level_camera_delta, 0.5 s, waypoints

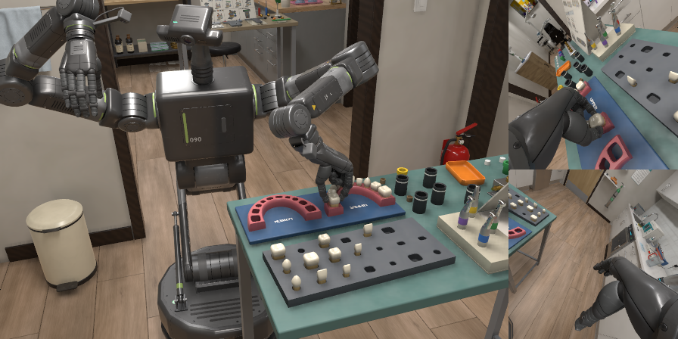R -374 331 971, 0 100 0, 15 0 -99, 96, tips 15 -12 123, 21 106 124, 4 106 125, -13 107 122, -28 104 102. L 168 561 904, 0 100 0, -99 0 -15, 11, tips 16 -27 124, 16 -63 126, 7 -45 63, -10 -43 56, -22 -41 51. Base. Camera 617, -2 47 88, 100 4 0

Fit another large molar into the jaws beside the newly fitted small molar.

R500500500t500500500r500500500 L500506500500500500489t501494499i501506498m500500500r500500500l500500500 B500500500
